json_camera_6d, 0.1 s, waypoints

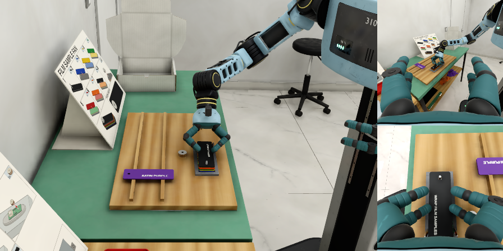R 51 83 1231, -2 99 -17, -100 -2 -3, 34, tips 19 -26 113, 19 25 112, -19 24 112, -19 -24 112. L 366 1 859, -63 -33 70, 77 -22 60, 112, tips 19 66 131, 19 -66 131, -19 -66 131, -19 66 131. Base. Camera 719, 3 -87 -48
{"right": {"position": [0.051, 0.083, 1.231], "rotation": [0.035, -0.171, -0.985, -0.999, -0.024, -0.031], "gripper": 0.034, "thumb": [0.019, -0.026, 0.113], "index": [0.019, 0.025, 0.112], "middle": [-0.019, 0.024, 0.112], "ring": [-0.019, -0.024, 0.112]}, "left": {"position": [0.366, 0.001, 0.859], "rotation": [0.046, -0.918, -0.394, 0.773, -0.217, 0.596], "gripper": 0.112, "thumb": [0.019, 0.066, 0.131], "index": [0.019, -0.066, 0.131], "middle": [-0.019, -0.066, 0.131], "ring": [-0.019, 0.066, 0.131]}, "base": [0.000, 0.000, 0.000]}

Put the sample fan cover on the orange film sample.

{"right": {"position": [0.051, 0.084, 1.232], "rotation": [0.035, -0.171, -0.985, -0.999, -0.024, -0.031], "gripper": 0.055, "thumb": [0.019, -0.035, 0.119], "index": [0.019, 0.037, 0.119], "middle": [-0.019, 0.007, 0.110], "ring": [-0.019, -0.006, 0.110]}, "left": {"position": [0.366, 0.001, 0.859], "rotation": [0.046, -0.919, -0.393, 0.773, -0.216, 0.597], "gripper": 0.112, "thumb": [0.019, 0.066, 0.131], "index": [0.019, -0.066, 0.131], "middle": [-0.019, -0.066, 0.131], "ring": [-0.019, 0.066, 0.131]}, "base": [-0.001, 0.000, 0.000]}
